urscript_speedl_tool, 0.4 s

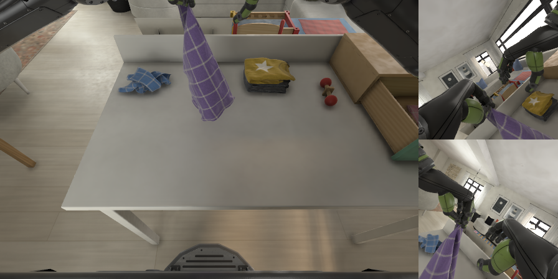R 50 163 473, -33 81 48, -32 -57 75, 50, tips 15 15 125, 21 79 125, 4 79 125, -13 80 122, -28 81 109. L -46 165 474, 31 82 49, -30 57 -76, 0, tips 10 -49 120, 22 -50 125, 4 -60 124, -12 -49 121, -27 -52 110. Base. Head 0 54. Camera 1377, 0 81 59, 100 0 0

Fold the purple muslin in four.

speedl(in_tool([0.000, 0.000, 0.000, 0.00, 0.00, 0.00]), a=5) # right
rq_move(123) # right
set_thumb([0.000, 0.000, 0.000]) # right
set_index([0.000, 0.000, 0.000]) # right
set_middle([0.000, 0.000, 0.000]) # right
set_ring([0.000, 0.000, 0.000]) # right
set_little([0.000, 0.000, 0.000]) # right
speedl(in_tool([0.000, 0.000, 0.000, 0.00, 0.00, 0.00]), a=5) # left
rq_move(255) # left
set_thumb([0.000, 0.000, 0.000]) # left
set_index([0.000, 0.000, 0.000]) # left
set_middle([0.000, 0.000, 0.000]) # left
set_ring([0.000, 0.000, 0.000]) # left
set_little([0.000, 0.000, 0.000]) # left
set_base([0.000, 0.000, 0.000])
set_head([0.00, 0.00])
